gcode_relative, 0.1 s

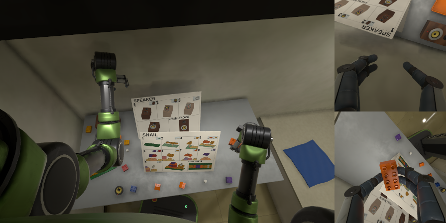R 427 -252 1082, -2 3 -100, -92 39 3, 25, tips 0 -21 144, 12 20 146, -12 22 146. L 597 368 1141, 40 -16 -90, -38 87 -32, 56, tips 0 37 146, 12 -36 147, -12 -36 147. Base. Head 12 59. Camera 112 7 1809, 50 11 -86, 21 -98 -1

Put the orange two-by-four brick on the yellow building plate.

T1 G91 G1 X-1.4 Y1.5 Z0.3 A-0.2 B-0.4 C0.0 S10.3
T2 G91 G1 X-1.4 Y0.9 Z0.4 A-0.1 B-0.1 C0.0 S55.7
M100 (base) -21.6 13.3 0.3
